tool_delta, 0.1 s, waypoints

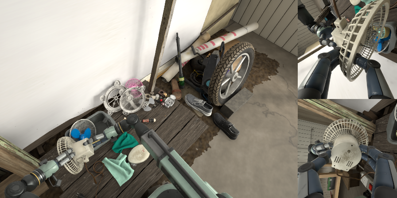R -224 915 341, -88 26 -40, 10 93 36, 68, tips 0 -47 145, 12 36 146, -12 40 146. L -293 878 279, 48 46 75, -66 75 -4, 0, tips 0 8 143, 12 -5 146, -12 -6 146. Camera 1340, 7 82 56, 100 -8 0

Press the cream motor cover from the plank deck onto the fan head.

R500500498497500500485t500541491i500468491m500466491 L499498500501500500500t500468479i500526483m500525484
